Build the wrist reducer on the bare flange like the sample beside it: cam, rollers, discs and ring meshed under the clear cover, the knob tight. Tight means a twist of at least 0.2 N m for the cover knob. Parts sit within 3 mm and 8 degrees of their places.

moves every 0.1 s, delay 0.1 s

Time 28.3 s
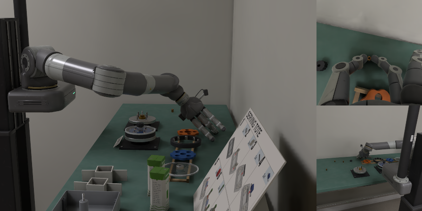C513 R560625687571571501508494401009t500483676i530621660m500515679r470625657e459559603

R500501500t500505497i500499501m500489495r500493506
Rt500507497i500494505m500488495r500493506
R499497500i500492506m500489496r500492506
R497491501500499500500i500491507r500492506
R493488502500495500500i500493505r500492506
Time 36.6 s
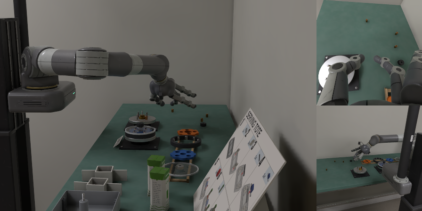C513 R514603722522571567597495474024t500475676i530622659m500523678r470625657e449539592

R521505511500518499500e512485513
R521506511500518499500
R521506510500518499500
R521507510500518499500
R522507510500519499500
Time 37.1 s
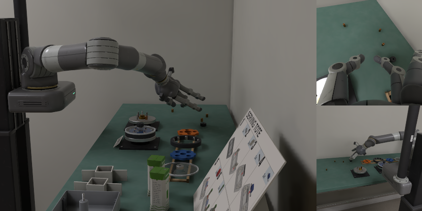C513 R526606728543571556583495444024t500475676i530622659m500523678r470625657e457536601

R522507511500519499500
R522508512499518499500
R522509511499518499500
R522509511500519499500
R523509511500519499500
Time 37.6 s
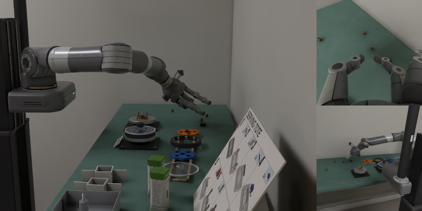C513 R538611734560571538558495419024t500475676i530622659m500523678r470625657e468541615

R522510511499518500500
R521511511499518500500
R519511510500517499500
R516510508500514499500
R512510506499511499500
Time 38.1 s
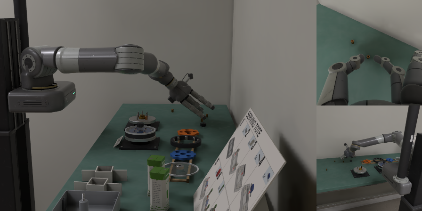C513 R550616739568571518531495405024t500475676i530622659m500523678r470625657e476544634

R508509503499507499500
R503507501
R501504499
R500502500
R500502501
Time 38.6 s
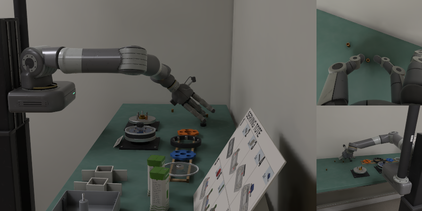C513 R552619740570570513525494403024t500475676i530622659m500523678r470625657e478545639

hold
hold
hold
R499502500500500501500
R499505500
R499508500
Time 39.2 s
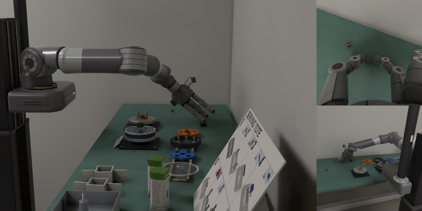C513 R552620740569571513525494403024t500475676i530622659m500523678r470625657e478546639

R499509500
R500509500
R500507500
R500504500
hold
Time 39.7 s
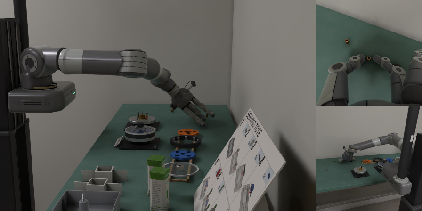C513 R552625740569571513525494403024t500475676i530622659m500523678r470625657e478548639

R500500500
hold
R500500500
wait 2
Rt500506500i500502498m500495500
hold
Rt500506500m500495500
Rt500506500i500503497m500495500
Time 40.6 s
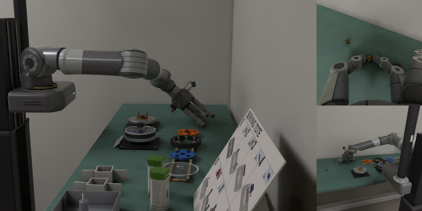C513 R552625740569571513525494403015t500480676i530621660m500518678r470625657e478548639

Rt500506500m500495500
Rt500506500m500495500
Rt500502499m500498499
Rt500504498i500502498m500493497r500497502
Rt500506497i500499501m500489495r500493506
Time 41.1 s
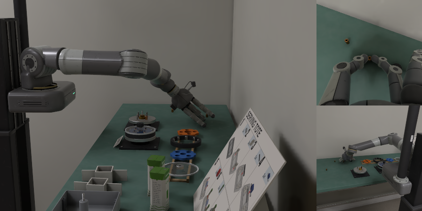C513 R552625740569571513525494403008t500484676i530620661m500515678r470624658e478548639

Rt500507497i500495504m500488495r500492506
R499497500t500508497i500493505m500487495r500492506
R497491499500501500500i500492506r500492506
R490486498500503500500i500492505r500492505
R479484496500507500500i500492505r500492505
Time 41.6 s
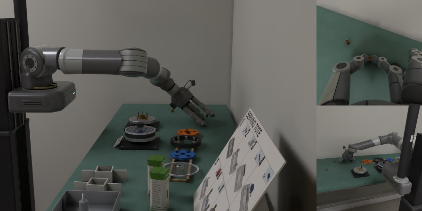C513 R550622740570571512523494403006t500485676i530610668m500514678r470611667e478546639

R467484494500511500500r500492505
R458483493500513500500i500494504r500493504
R454483492500515500500i500494503r500493504
R452484491500516500500i500496502r500493504e501477519
R451486492499516501500
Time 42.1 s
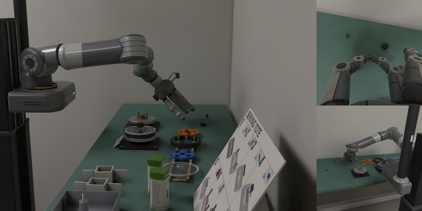C513 R527612735571570496498496400006t500485676i530600674m500514678r470600673e478533644

R451486491499517501500i500497501r500494503
R450487491499517501500e500483526
R450488491499517501500e501495526
R451489491498517501500i500497501e503500524
R463491494498513501500e502500521
